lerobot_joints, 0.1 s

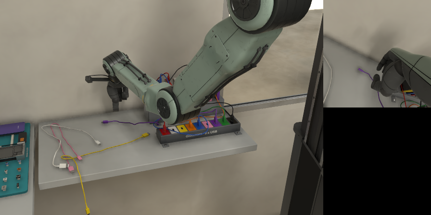R joints 56 33 64 -20 -67 34, 434 -616 928, -2 1 -100, 5 -100 -1, 6, tips 22 38 128, 24 74 131, 8 52 90, -13 48 80. Torso joints 757. Camera 285 672 1612, -2 -88 -47, -100 2 -1
{"j1.pos": 56.1, "j2.pos": 33.1, "j3.pos": 64.4, "j4.pos": -20.3, "j5.pos": -66.7, "j6.pos": 33.7, "grip.pos": 5, "thumb_x.pos": 22.5, "thumb_y.pos": 38.5, "thumb_z.pos": 128.4, "index_x.pos": 23.9, "index_y.pos": 74.2, "index_z.pos": 130.5, "middle_x.pos": 7.7, "middle_y.pos": 52.5, "middle_z.pos": 89.8, "ring_x.pos": -13.3, "ring_y.pos": 48.4, "ring_z.pos": 79.9, "t1.pos": 756.7}

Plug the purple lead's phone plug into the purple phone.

{"j1.pos": 57.6, "j2.pos": 34.6, "j3.pos": 56.6, "j4.pos": -16.0, "j5.pos": -57.0, "j6.pos": 35.5, "grip.pos": 5, "thumb_x.pos": 22.5, "thumb_y.pos": 38.3, "thumb_z.pos": 128.4, "index_x.pos": 24.1, "index_y.pos": 73.9, "index_z.pos": 130.0, "middle_x.pos": 7.6, "middle_y.pos": 52.4, "middle_z.pos": 89.9, "ring_x.pos": -13.3, "ring_y.pos": 49.2, "ring_z.pos": 79.8, "t1.pos": 756.7}
